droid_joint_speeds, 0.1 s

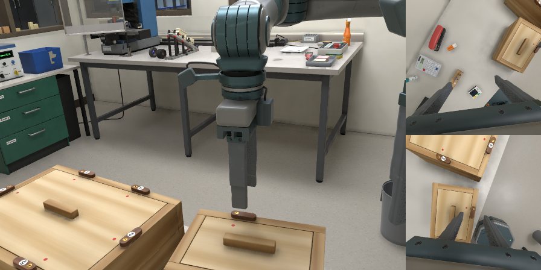R joints 93 8 -97 67 -85 85 -87, 708 5 157, 0 0 -100, -57 -82 0, 60. L joints 98 48 -88 92 96 -98 44, 643 330 262, 0 0 -100, 0 -100 0, 128. Torso joints 713. Camera 896 494 473, -23 -90 -38, -96 27 -6

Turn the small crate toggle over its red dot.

[-0.15, -0.05, -0.06, -0.10, -0.09, -0.12, -0.04, 0.68, 0.00, -0.01, 0.00, 0.00, 0.00, 0.00, 0.00, 0.00, -0.001]
